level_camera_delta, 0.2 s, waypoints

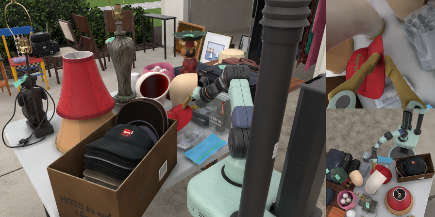R 95 536 1083, -58 66 48, 77 63 6, 8. Camera 1399, -1 45 89, 100 2 0

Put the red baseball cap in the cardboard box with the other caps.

R507479492500500503496
